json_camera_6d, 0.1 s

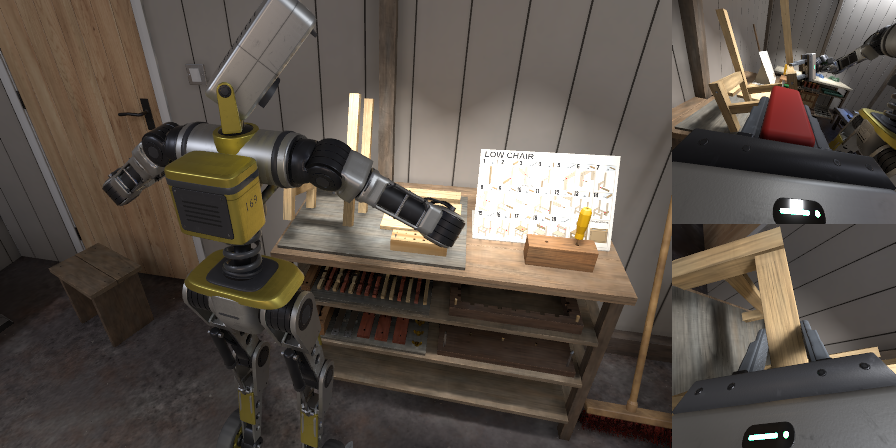R -20 -164 1394, -42 -22 88, 5 -97 -22, 44. L -361 -222 1500, 97 5 -23, -22 53 -82, 42. Base. Camera 1620, -4 -85 -53
{"right": {"position": [-0.020, -0.164, 1.394], "rotation": [-0.904, 0.052, -0.424, 0.048, -0.974, -0.222], "gripper": 0.044}, "left": {"position": [-0.361, -0.222, 1.500], "rotation": [-0.075, -0.846, -0.527, -0.221, 0.530, -0.819], "gripper": 0.042}, "base": [0.000, 0.000, 0.000]}

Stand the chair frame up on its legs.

{"right": {"position": [-0.023, -0.140, 1.390], "rotation": [-0.904, 0.078, -0.420, 0.043, -0.962, -0.270], "gripper": 0.034}, "left": {"position": [-0.361, -0.223, 1.500], "rotation": [-0.077, -0.847, -0.527, -0.221, 0.530, -0.819], "gripper": 0.032}, "base": [0.000, 0.000, 0.000]}
